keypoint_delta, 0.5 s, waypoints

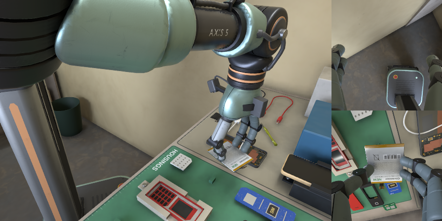R 138 300 351, 1 100 0, 82 -1 58, 41, tips 0 -29 145, 12 29 146, -12 29 147. L 10 238 1011, 35 93 12, 33 0 -94, 126, tips 0 75 145, 12 -74 147, -12 -74 147. Base. Camera 398, 0 51 86, 100 0 0

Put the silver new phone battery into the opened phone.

R500500500513500509488500492t500508498i500494499m500493499 L500500500501501500501500500 B494522614
